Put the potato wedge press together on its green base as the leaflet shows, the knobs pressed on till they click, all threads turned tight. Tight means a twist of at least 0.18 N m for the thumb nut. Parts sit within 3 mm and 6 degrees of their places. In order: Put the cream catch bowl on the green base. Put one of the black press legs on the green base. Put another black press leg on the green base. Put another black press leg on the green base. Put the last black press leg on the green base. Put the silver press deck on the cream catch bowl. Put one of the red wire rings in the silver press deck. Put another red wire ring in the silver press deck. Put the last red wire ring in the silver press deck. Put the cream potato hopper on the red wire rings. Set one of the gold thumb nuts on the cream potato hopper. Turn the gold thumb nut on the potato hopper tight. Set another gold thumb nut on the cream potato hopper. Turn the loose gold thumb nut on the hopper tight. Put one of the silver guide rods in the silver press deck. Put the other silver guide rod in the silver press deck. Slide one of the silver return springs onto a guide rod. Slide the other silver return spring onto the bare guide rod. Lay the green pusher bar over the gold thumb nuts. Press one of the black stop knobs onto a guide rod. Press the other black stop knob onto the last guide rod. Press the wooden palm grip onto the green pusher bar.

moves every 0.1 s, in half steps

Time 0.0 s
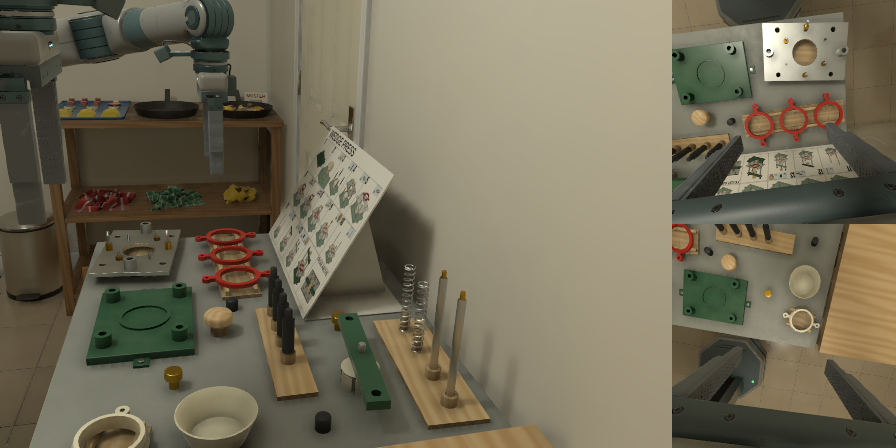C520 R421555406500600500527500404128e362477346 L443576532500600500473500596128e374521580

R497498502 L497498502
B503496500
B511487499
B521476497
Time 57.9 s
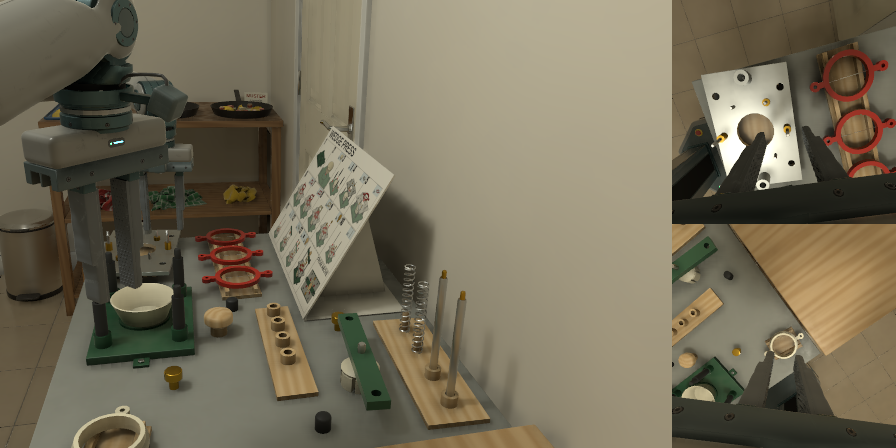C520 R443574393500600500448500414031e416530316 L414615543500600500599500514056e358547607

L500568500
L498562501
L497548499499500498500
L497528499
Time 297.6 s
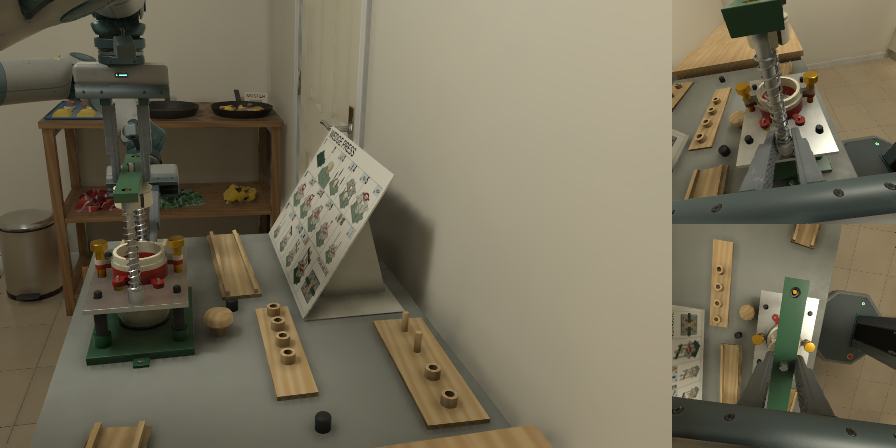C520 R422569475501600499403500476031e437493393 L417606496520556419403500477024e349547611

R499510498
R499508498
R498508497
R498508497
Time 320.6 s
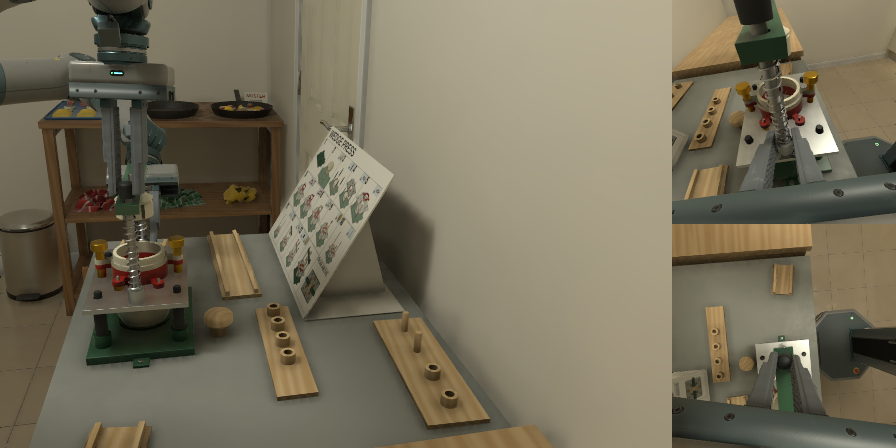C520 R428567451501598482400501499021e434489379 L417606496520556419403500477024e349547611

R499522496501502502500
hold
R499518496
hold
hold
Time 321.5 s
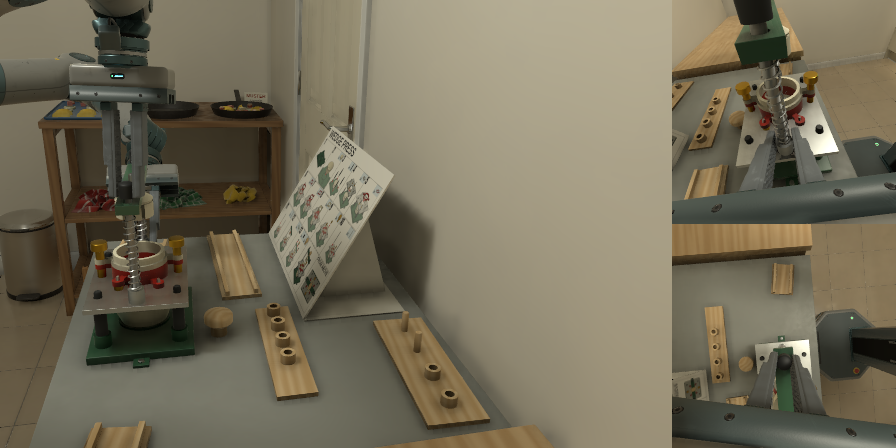C520 R428567451501598482400500499020e434490379 L417606496520556419403500477024e349547611

hold
hold
hold
R501502497
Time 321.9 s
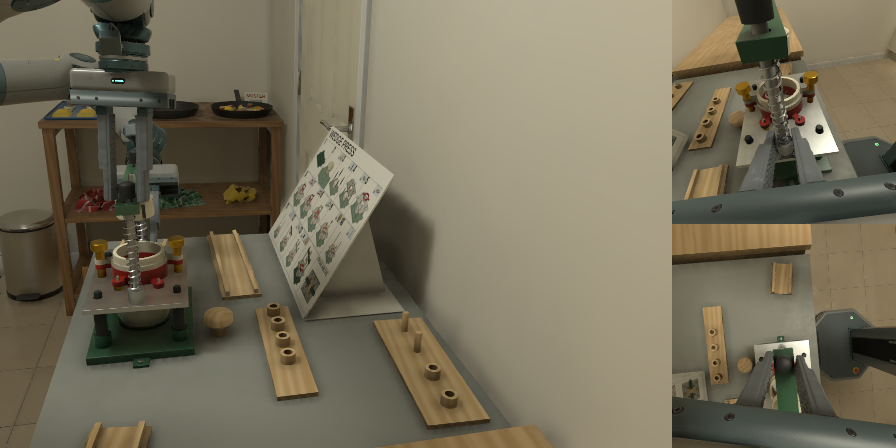C520 R428569451500598483400500499034e435490379 L417606496519556419403500477024e348547611

hold
R501500497
R499482496
R501458497502498499500
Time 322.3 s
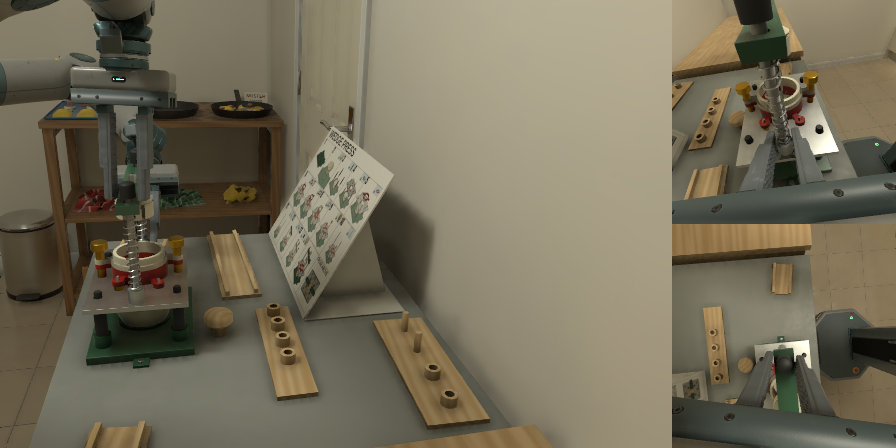C520 R428568451500598483400500499034e435490379 L417606496519556419403500477024e348547611

R509430506504486499500
R523422516507472500500e489482498
R554450536508454502500e506508513
R581492554512438504507e527540525
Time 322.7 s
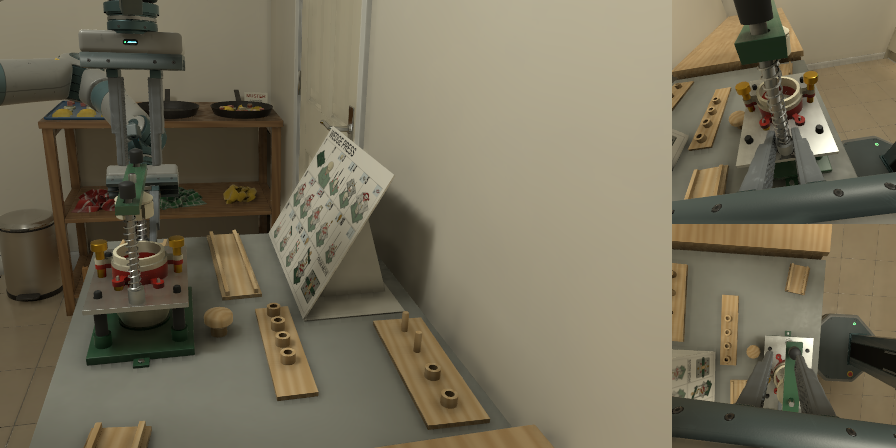C520 R434557455502599487402500479034e433487378 L417606496520556419403500477024e349547611

R591546561515428504500
R583582557516422506510
R565608545516418509500
R549620536517416510512
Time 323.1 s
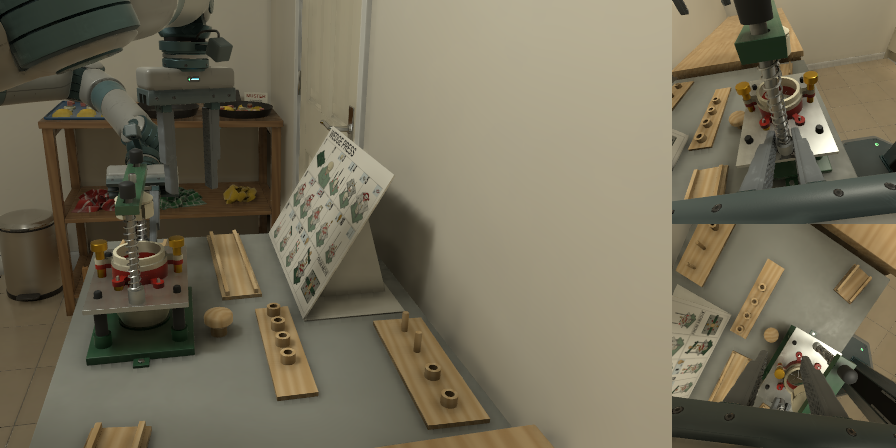C520 R449571465500600498423499436063e441503382 L417606496520556419403500477024e348547611

R537628528515416511500e538614503
R528632522512416514500e532612507
R519634516510418515500e526608516
R512636511507422514500
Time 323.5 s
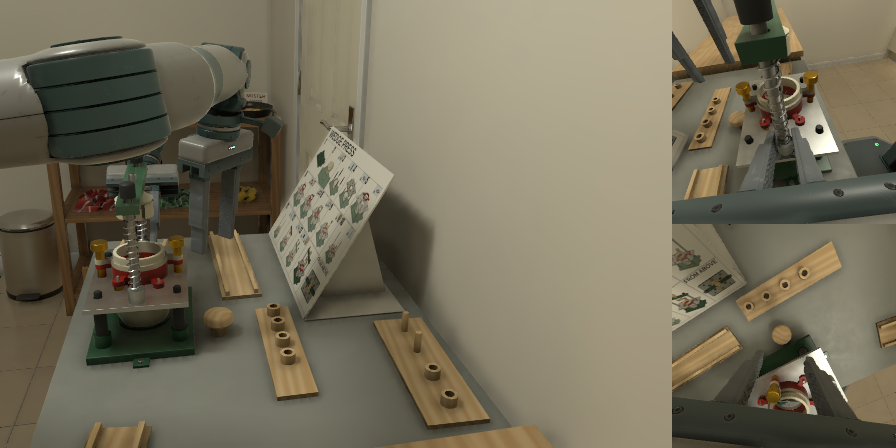C520 R454595470490599503465499406063e447523383 L417606496519556419403500477024e348547611

R506634505505428514500
R501626502504438512503
R500604500503458508500
R499576498
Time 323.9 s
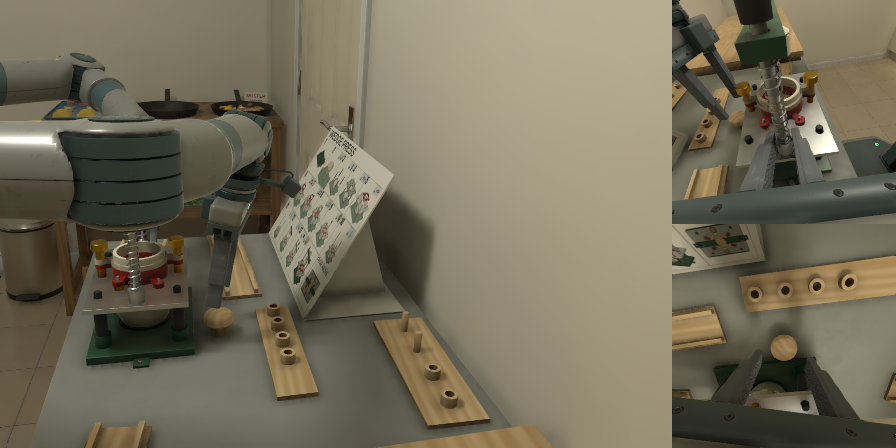C520 R455617470482598500499500400066e450540387 L417606496519556419403500477024e348547611

R499540498
R499516498500498500500
R499502498
hold
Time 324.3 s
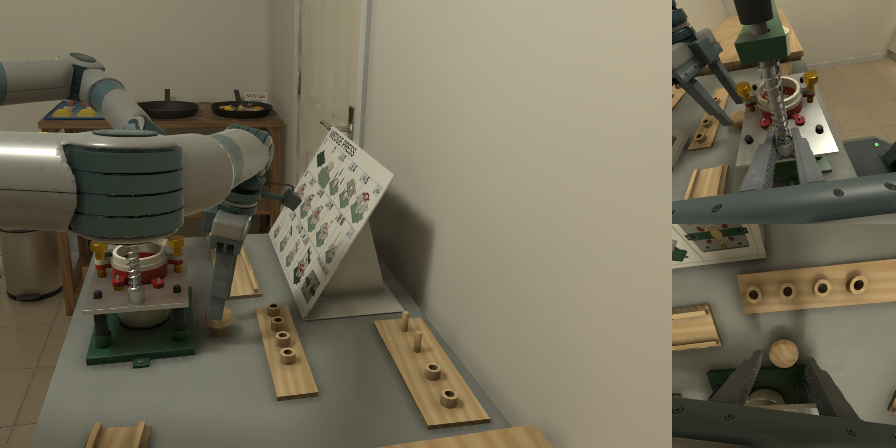C520 R455620470482598500501500400066e450543388 L417606496519556419403500477024e348547611

hold
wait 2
R499516498
R497532499501502497500
R497544499
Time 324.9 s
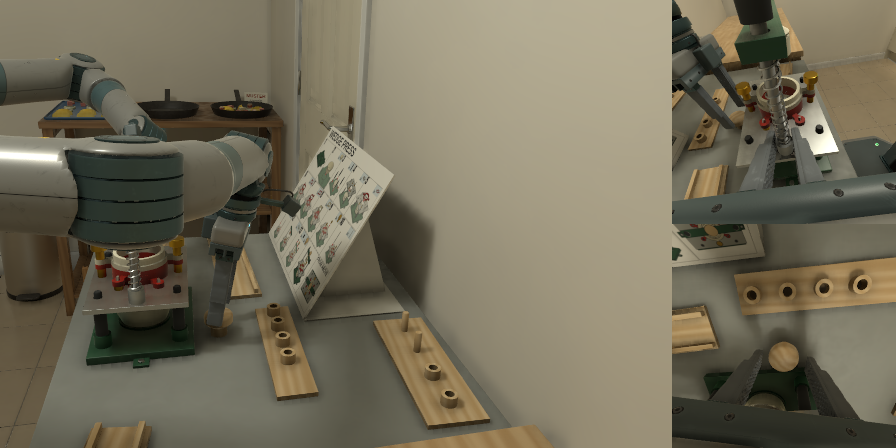C520 R455624471483599500500500400066e450545388 L417606496519556419403500477024e348547611

R499540498
R499526498
hold
hold
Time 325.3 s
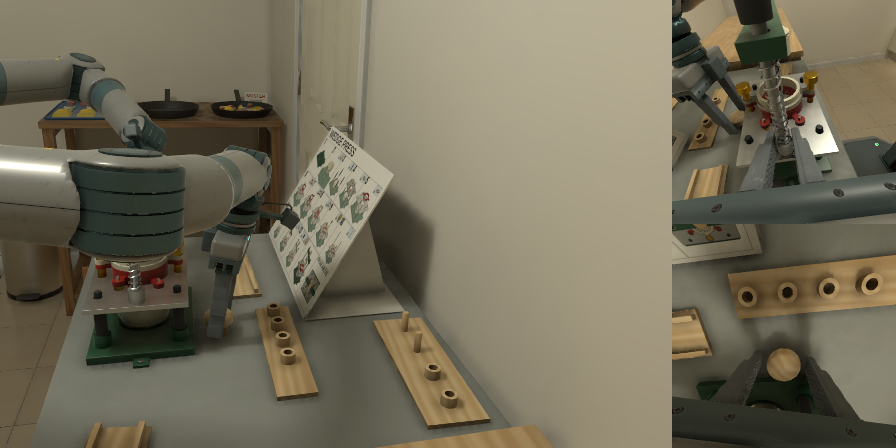C520 R455629471483599500500500400066e450548388 L417606496519556419403500477024e348547611

R499498498500500500466
hold
hold
hold
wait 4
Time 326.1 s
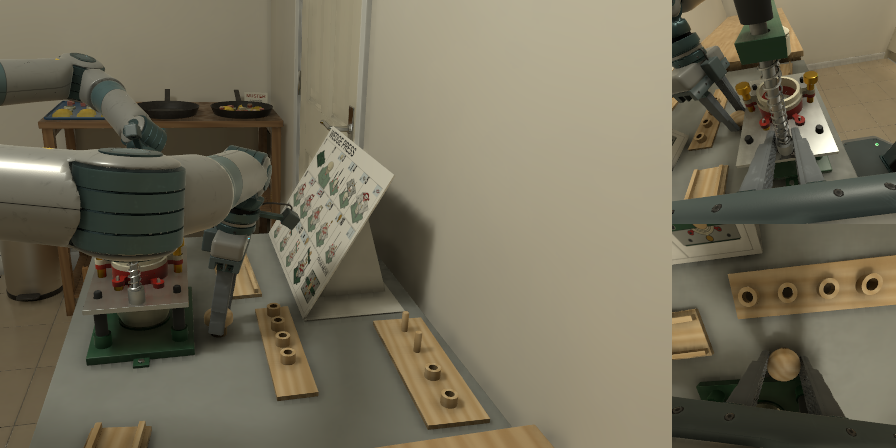C520 R455629471483599500500500400046e450548388 L417606496519556419403500477024e348547611

R499474498
R499444498e502464499
R496406498
R492382498
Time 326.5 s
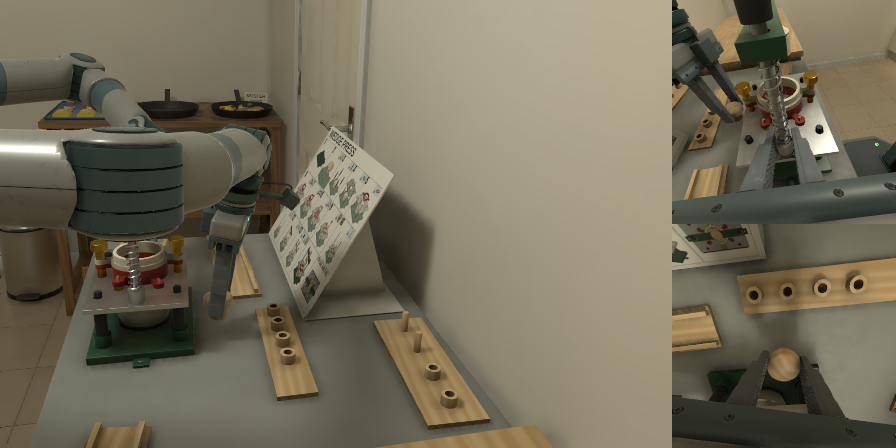C520 R455621471483599500500500400046e450542388 L417606496519556419403500477024e348547611

R487366499
R483360500
R476358500
R470360502e488420504
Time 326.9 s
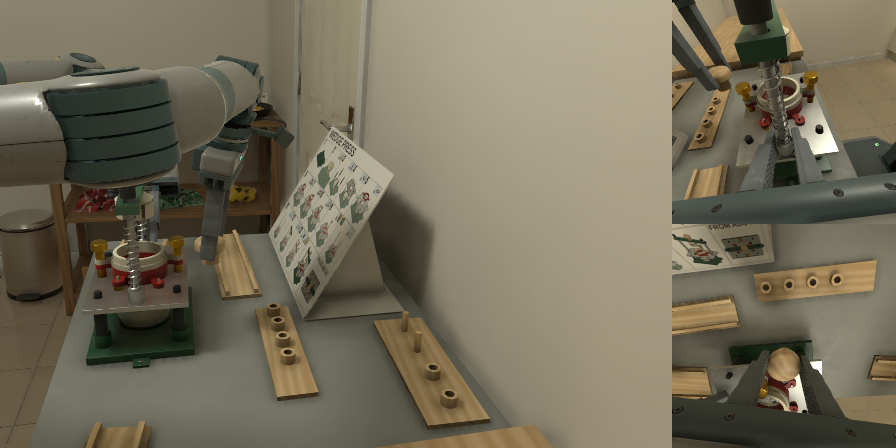C520 R452596471484599500500500400046e449529387 L417606496519556419403500477024e348547611

R461362503e486420507
R452366504e484424509
R440370505e482426512
R429376506e479426512
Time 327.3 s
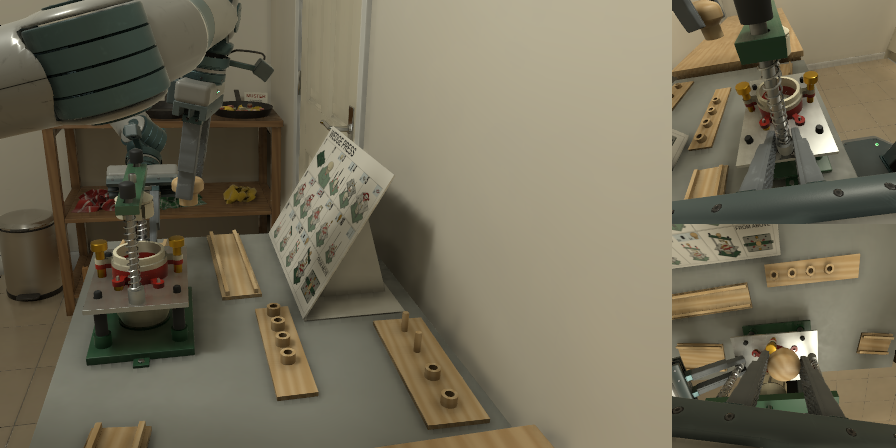C520 R444572472484599500500500400046e446514388 L417606496519556419403500477024e348547611

R414388509e477430513
R404406508e479438515
R406444509501498502500e485458513
R420482507
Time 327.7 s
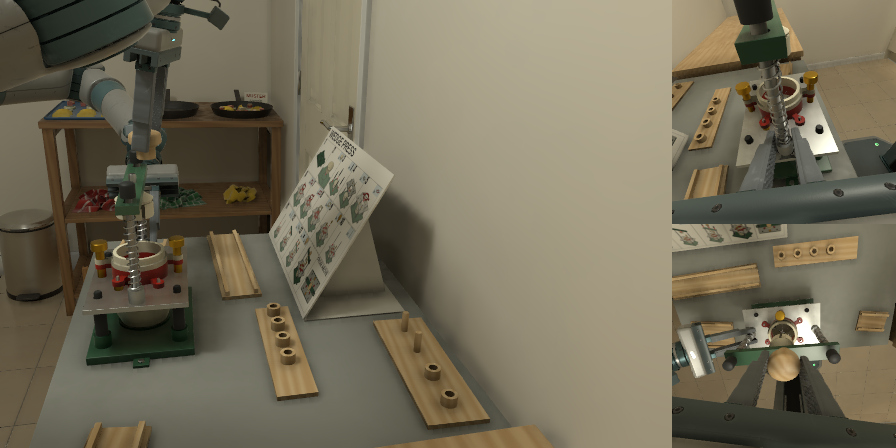C520 R427555474484599500501500400046e442502390 L417606496519556419403500477024e349547611

R449518504
R477536499
R493532497
hold
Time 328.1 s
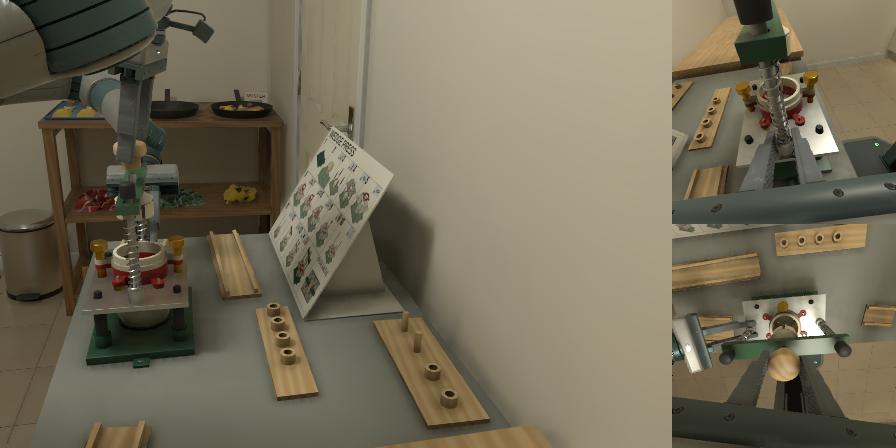C520 R422560475483599500501500400046e442504391 L417606496519556419403500477024e348547611

hold
hold
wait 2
R498502497
R498504497500502500500
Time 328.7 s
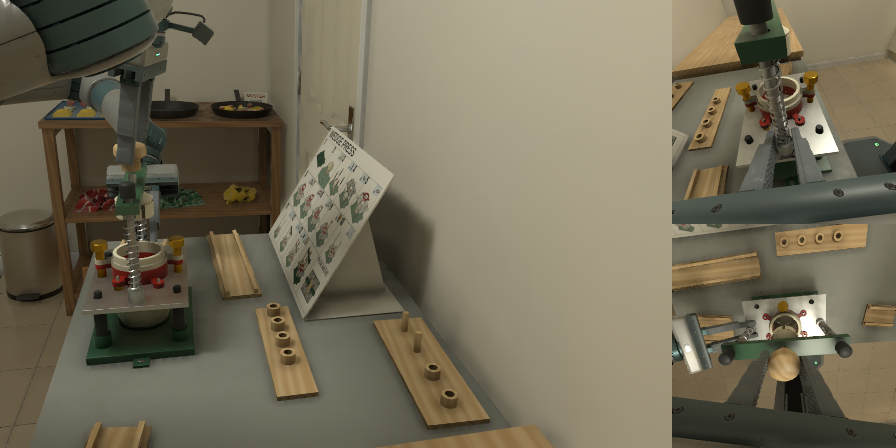C520 R422560475483599500501500400046e442504391 L417606496520556419403500477024e348547611

R498508497
R499508498
R499510498
R499510498
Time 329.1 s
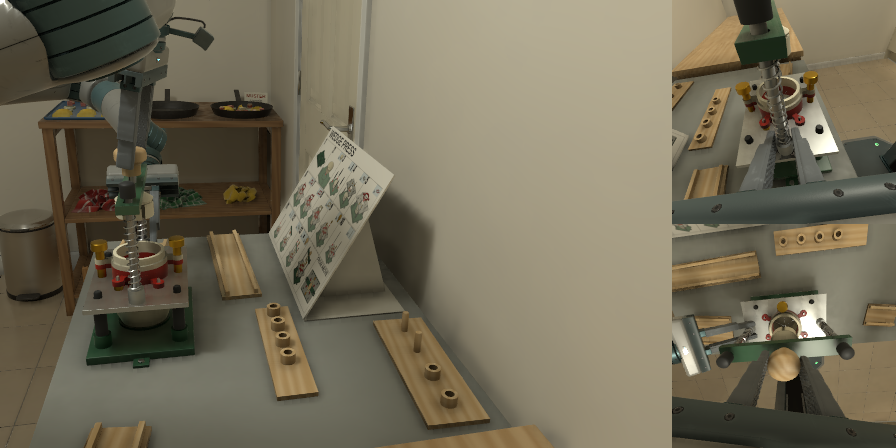C520 R422562475483599500500500400046e443505391 L417606496520556419403500477024e348547611

R498510497
R498510497
R498510497
R499510498
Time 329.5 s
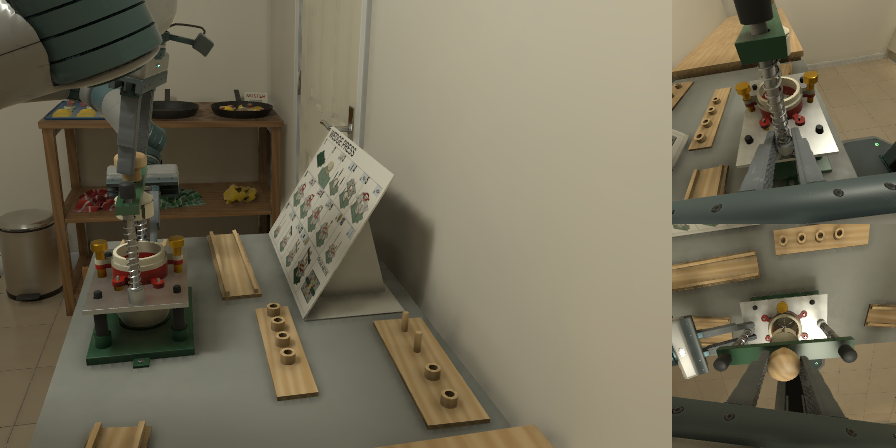C520 R422564475483599500500500400046e443506391 L417606496519556419403500477024e348547611

hold
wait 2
R498504497
R498508497
R498512497
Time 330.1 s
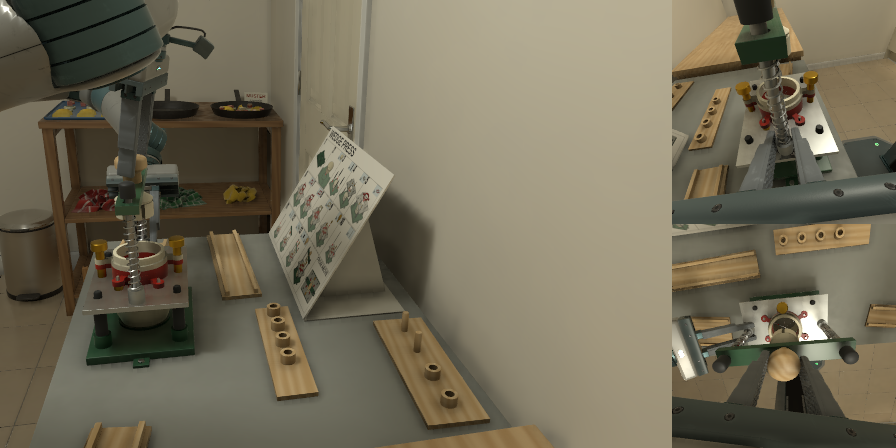C520 R422565475483599500500500400046e444507391 L417606496519556419403500477024e349547611

R498516497
R499518498
R501522497
hold
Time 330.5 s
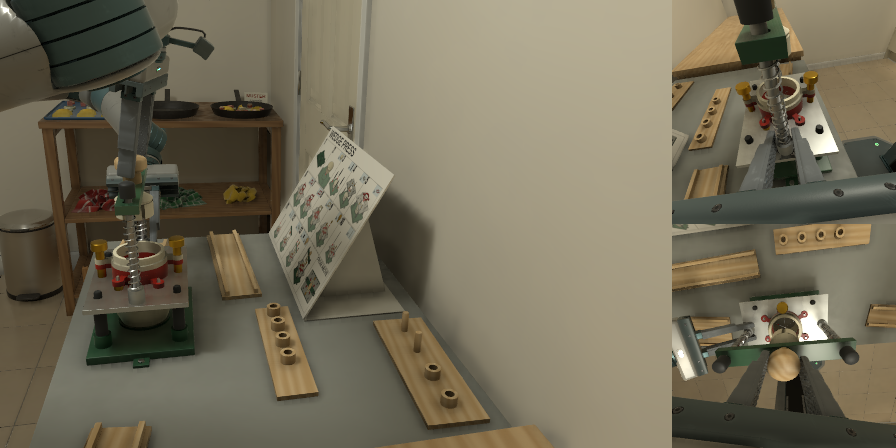C520 R422565475483599500500500400046e444507391 L417606496520556419403500477024e349547611

hold
hold
L498498497502500499506
hold
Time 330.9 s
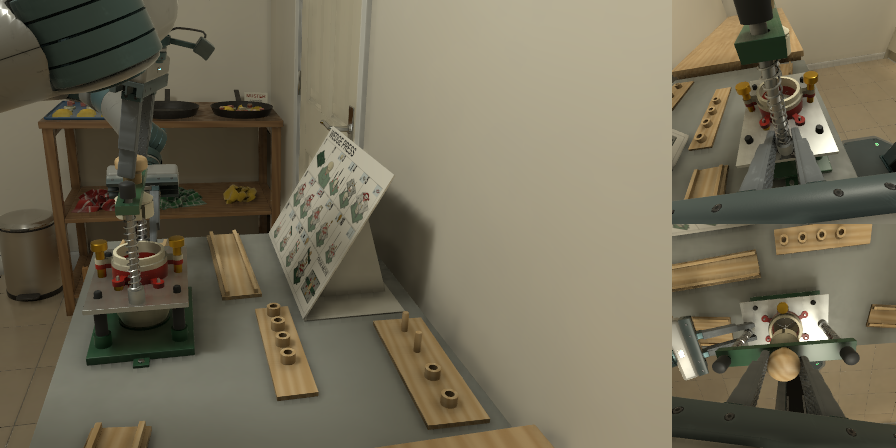C520 R422565475483598501500501400046e444508391 L417606496520556419403500477024e349547611

L498498497500500500490
hold
L498498497500500500510
L498498497500500500505
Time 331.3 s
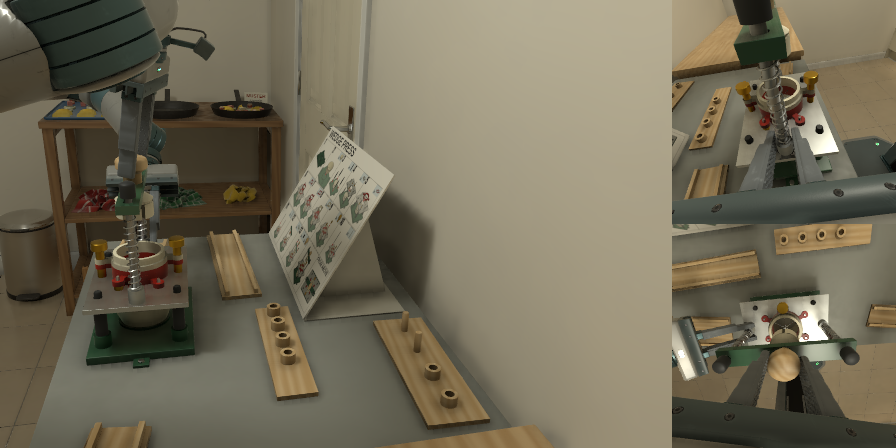C520 R422565475483598501500501400046e444508391 L417606496520556419403500476024e349547611

hold
hold
L502500499500500500509
hold
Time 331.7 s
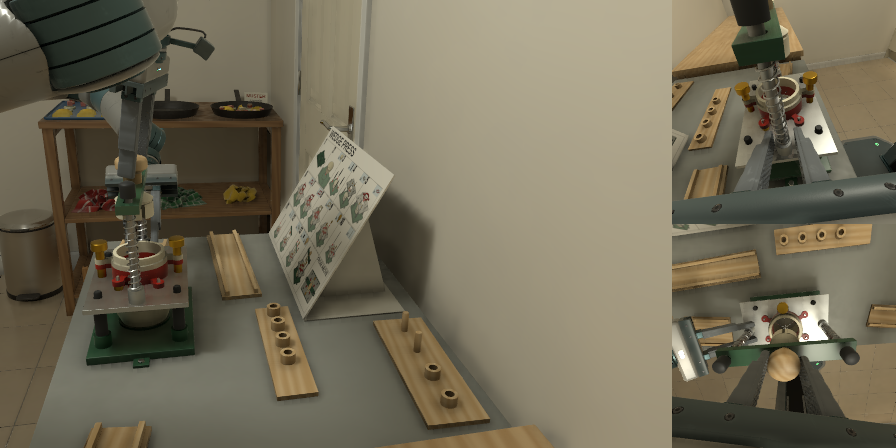C520 R422565475483599501500501400046e444508391 L417606496520556419403500476038e349547611

hold
L499498498
L498494501
L497488509
L494478523
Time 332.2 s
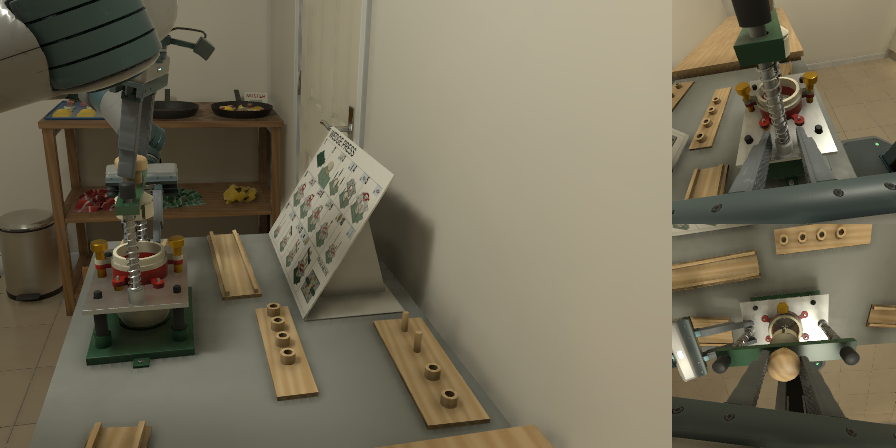C520 R422565475483598501500501400046e444508391 L417605497520556419403500476038e348547611

L490466538
L486454551
L483444563
L481438571
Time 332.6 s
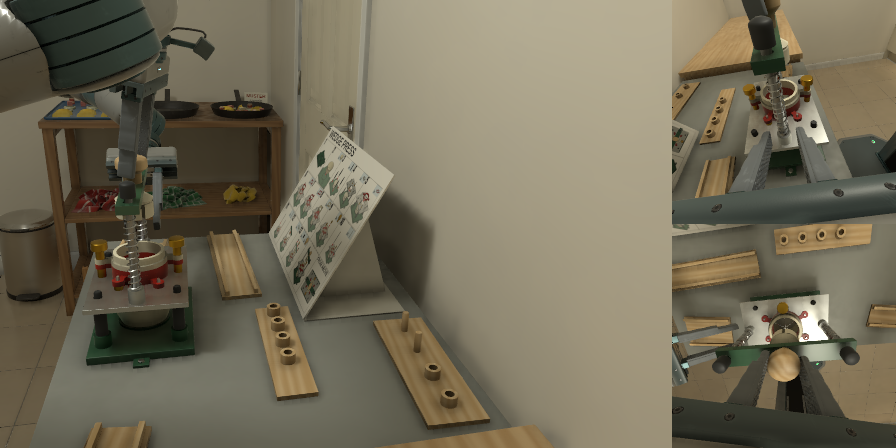C520 R422565475483598501500501400046e444508391 L415598505520556419403500476038e338545614

L482436576
L481438571
L483446563
L486456551
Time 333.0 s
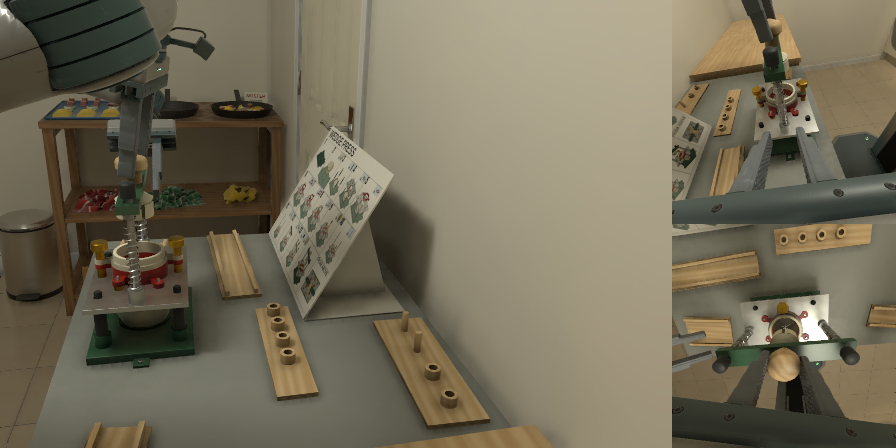C520 R422565475483599501500501400046e444508390 L412587519520556419403501476038e326543616

L491466536
L495480521
L498490508
hold
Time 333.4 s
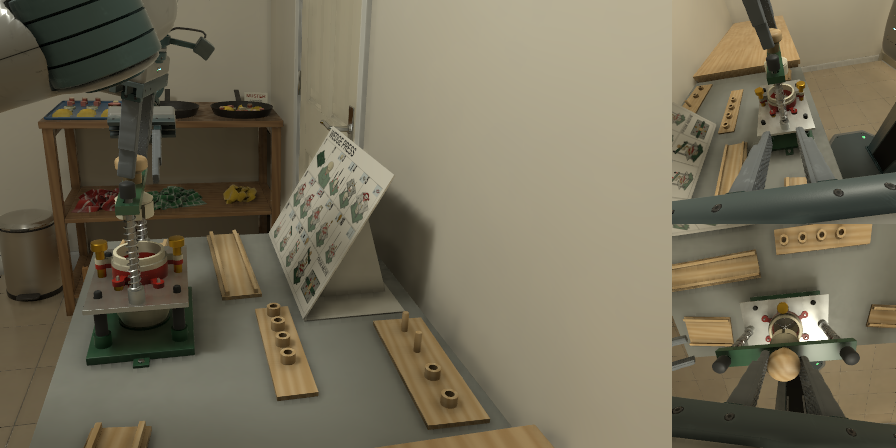C520 R422565475483599501500501400046e444508390 L410583524520556419403500476038e321542617

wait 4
L501500497
L502500496
hold
hold
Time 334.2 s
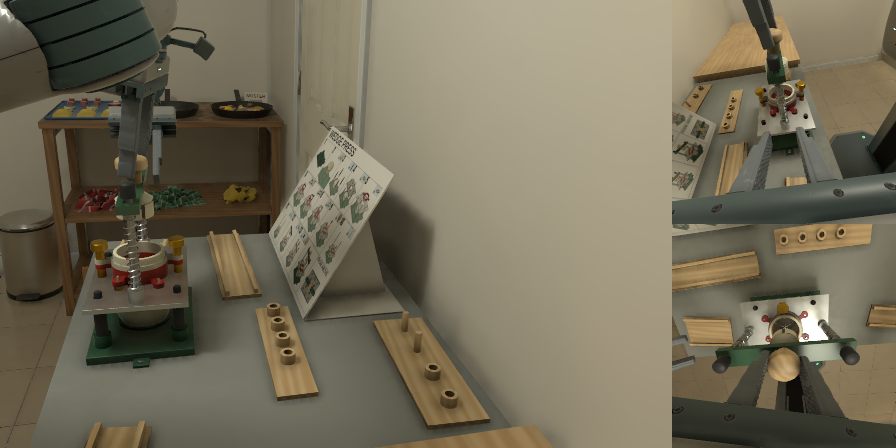C520 R422565475483598501500501400046e444508390 L411583524520556419403500476038e322542616

hold
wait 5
R498522497499500498505
hold
R498518497499500498509
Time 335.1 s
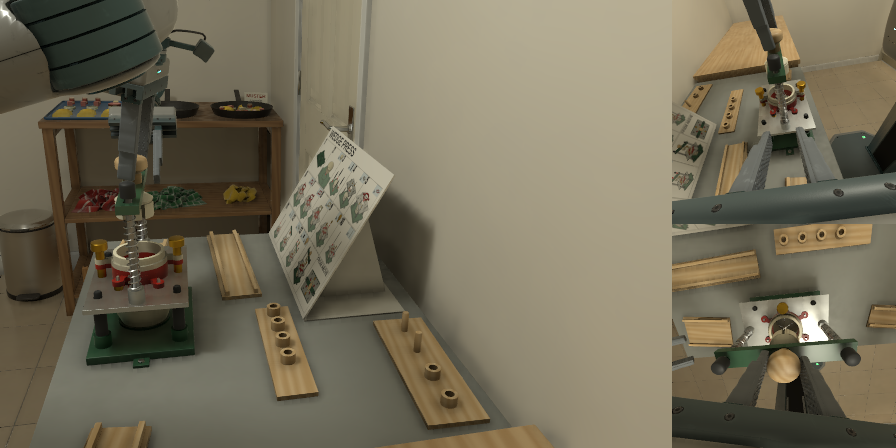C520 R422566475483599500500500400047e444508391 L411583524520556419403500476038e322542616

hold
R498506497500500500510
R498504497500500500504
hold
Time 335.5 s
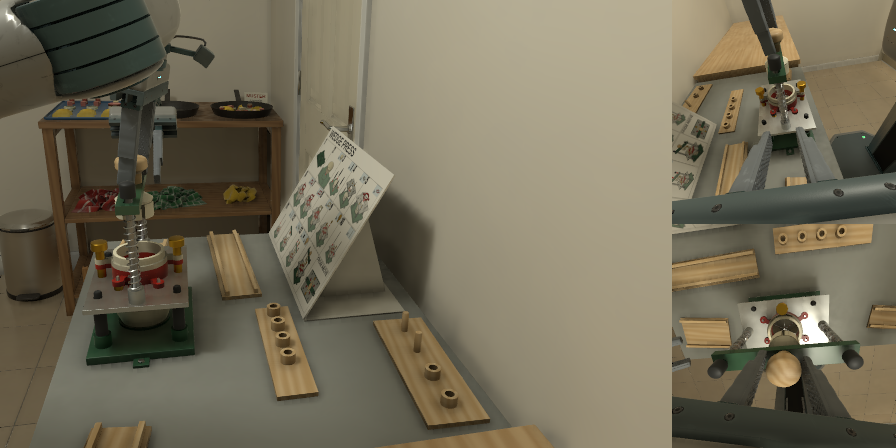C520 R422568475483599500500500400054e444509391 L411583524520556419403500476038e322542617

hold
R499498498502500499508
hold
hold
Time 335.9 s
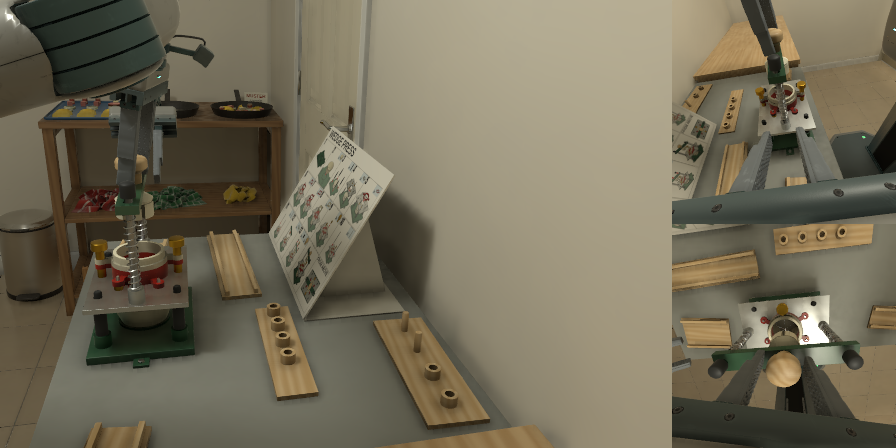C520 R422568475484599500500500400060e444509391 L411583524520556419403500476038e322542617

R498500497500500500500
R498496497
R498476497
R499450496e489472502
R501426487e484460494
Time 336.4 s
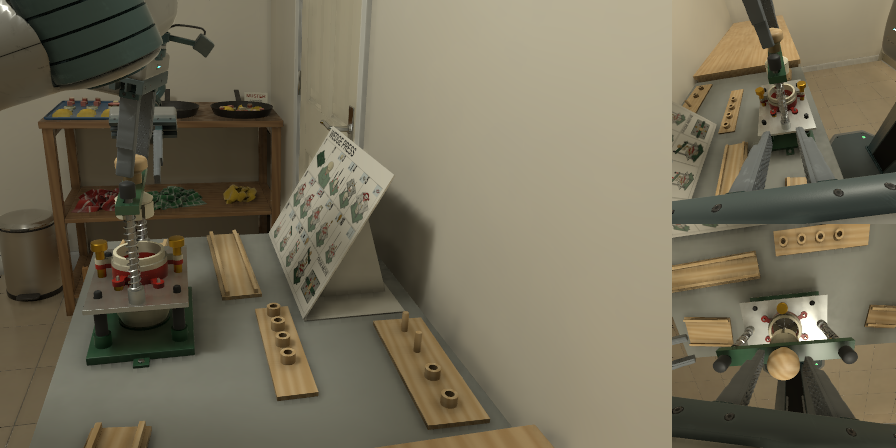C520 R422563475483599500500500400060e443507391 L411583524520556419403500476038e322542617

R503414473e483458483
R516414438e484466448
R527424401e483478415
R535442371e482496389
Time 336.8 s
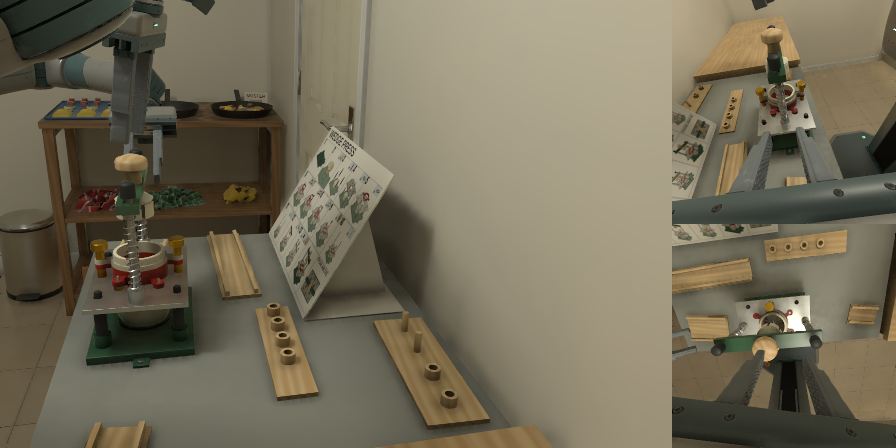C520 R426548463484599501500501400060e440500382 L411583524520556419403500476038e322542616

R538458357e479508378
R539474352e475516376
R539486352e461506374
R538496355e454506376
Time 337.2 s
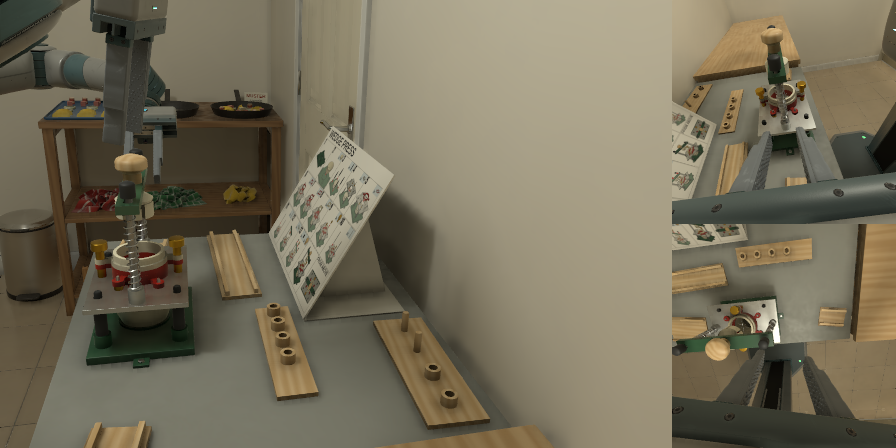C520 R433544437483599501500501400060e435501358 L411583524520556419403500476038e322542616

R536502361e447502384
R528510386e456508409
R520516416e470512438
R510514454
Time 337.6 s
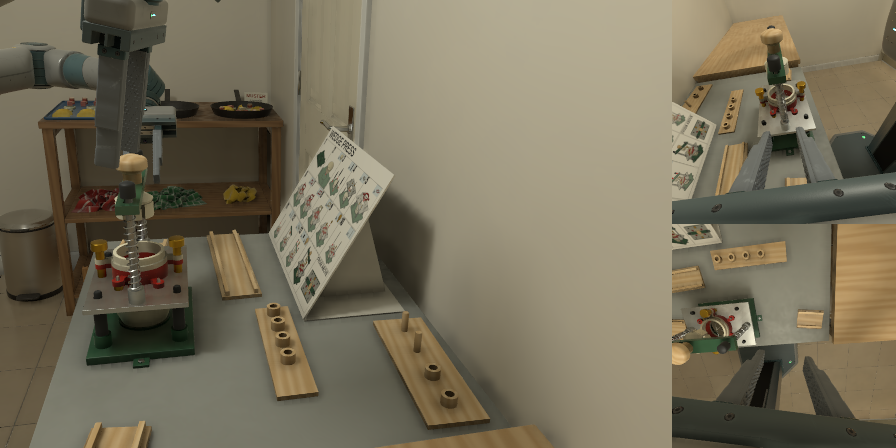C520 R438546418483599501500501400060e426502340 L411583524520556419403500476038e322542617

R504508481
hold
hold
hold
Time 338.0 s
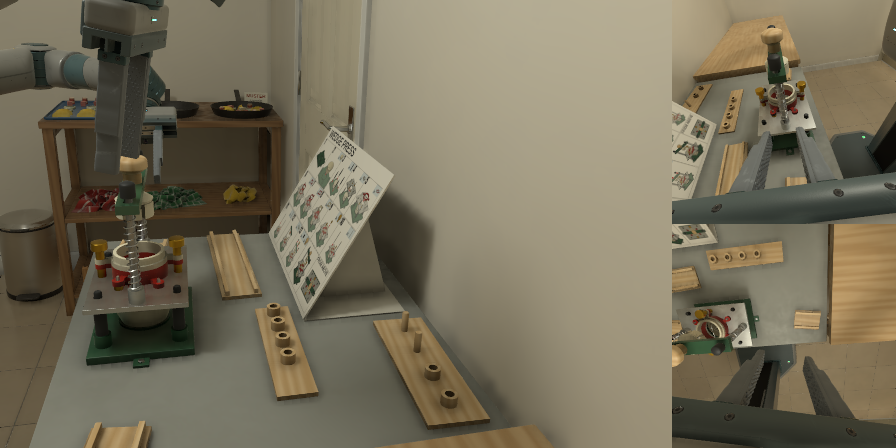C520 R438546417483599500500500400060e425503338 L411583524520556419403500476038e322542617

hold
hold
hold
hold
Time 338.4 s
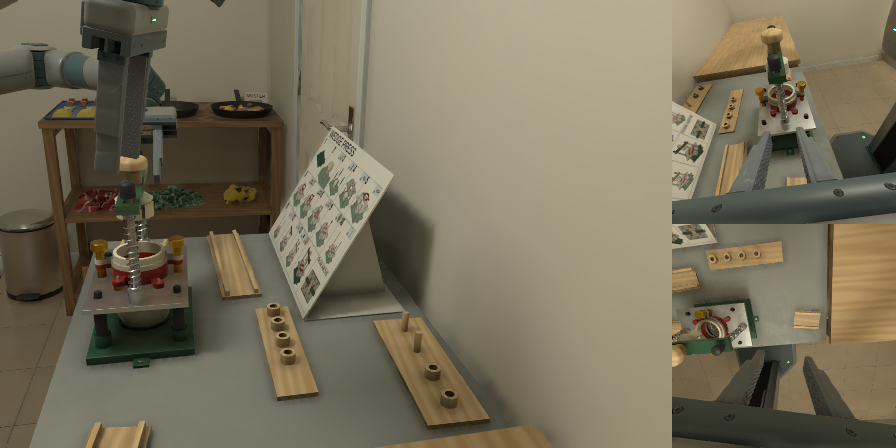C520 R438546417483599500500500400060e425503338 L411583524520556419403500476038e322542617

hold
hold
hold
hold
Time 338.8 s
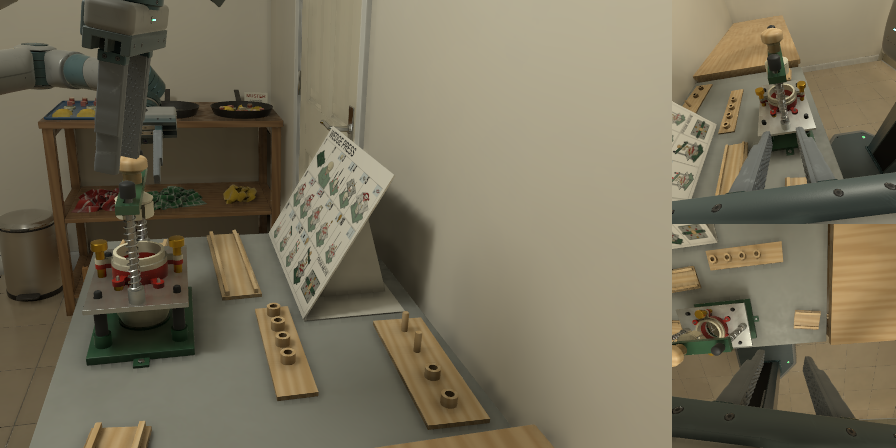C520 R438546417483599500500500400060e425503338 L411583524520556419403500476038e322542617

done
